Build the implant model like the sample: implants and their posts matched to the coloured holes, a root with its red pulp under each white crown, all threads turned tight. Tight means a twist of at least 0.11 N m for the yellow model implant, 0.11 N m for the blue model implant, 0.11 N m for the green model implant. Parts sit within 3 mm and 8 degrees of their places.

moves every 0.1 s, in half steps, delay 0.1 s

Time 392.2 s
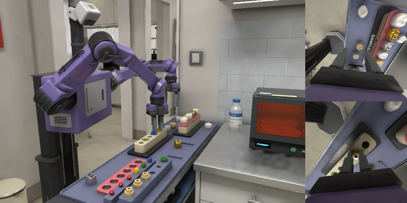C512 R505595538500600500590500544021e455497486 L524578594500600500590500456055e478528664

R500500498500500500508
hold
hold
R498496500
R498486500e498500493
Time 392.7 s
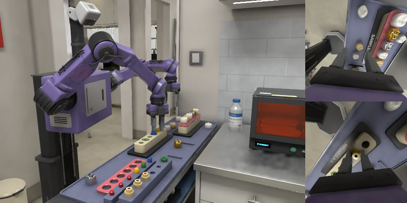C512 R505595538500600500590500544029e455497486 L524578594500600500590500456055e478529664

R499474496500498500500e495496488
R500468473500486500500e489494468
R503468445500474500509e486492447
R503476420500462500500e485500426
R504488408500456500500e487508419
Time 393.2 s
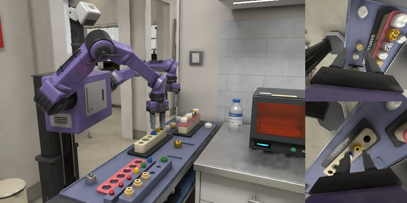C512 R505589530500600500584500554038e452496477 L524578594500600500590500456055e478529664

R503498404498452501500e486516416
R505502404498452501500
R505502406498452500500
R503502406500452500500
R503502404500452500500e476526422
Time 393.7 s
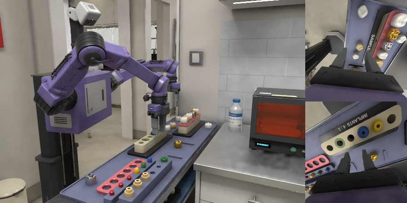C512 R506589512500600500562500578038e450498463 L524578594500600500590500456055e478529664

R503502404500452502500e476532424
R505502404500454500500e473534427
R505502404498454500500e469534435
R503502406498452500500e468534438
R503500406498452500500e467534442
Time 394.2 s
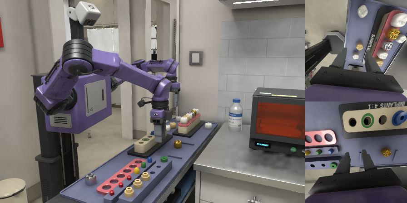C512 R507590489500600500527500596038e442507444 L524578594500600500590500456055e478529664

R503500404500452500500e466534446
R505502404500454500500e467536451
R506504409500456500500e471536458
R506506419498460500500e478534466
R509514440498470500500
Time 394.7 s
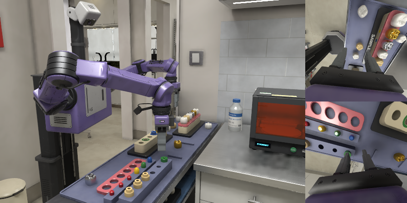C512 R508590469500600500493500600038e435514433 L524578594500600500590500456055e478529664

R513522464498480500500
R510520484
hold
R502504500
hold
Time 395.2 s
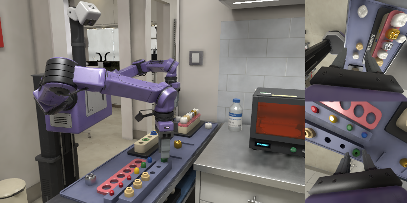C512 R510593464500600500484500599038e435517432 L524578594500600500590500456055e478529664

hold
hold
R500514500
R500526500
R500530500
R500524500
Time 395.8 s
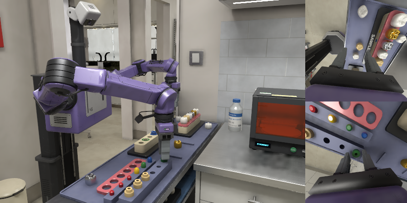C512 R510596464500600500484500599038e436518432 L524578594500600500590500456055e478529664

R500514500
hold
R500502500
hold
R500500500500500500462
hold
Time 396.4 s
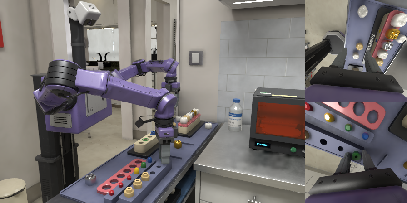C512 R510599464500600500484500599038e437519432 L524578594500600500590500456055e478529664

hold
hold
R500492500
R500476500
R500460500
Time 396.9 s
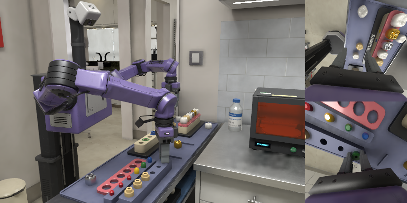C512 R510597464500600500484500599025e436518432 L524578594500600500590500456055e478529664

R500444500
R496442507500492502500e489484501
R491448518500480502500
R488462530500466502500
R485478537500458500500
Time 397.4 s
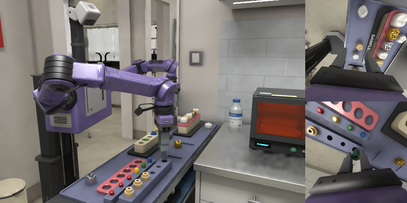C512 R509587466500600499477501597025e435515432 L524578594500600500590500456055e478528664

R484490541500454500500
R484496541502452500500
R484498541502452500500
R484498541502454500500e506508500
R484496541500454500500e506508500
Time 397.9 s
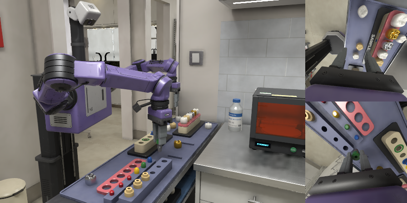C512 R506585476500600500442500582025e435515433 L524578594500600500590500456055e478528664

R484496541500454500500
R484496541500452500500
R484498541500452500500
R484498541500454500500
R484496541500454500500
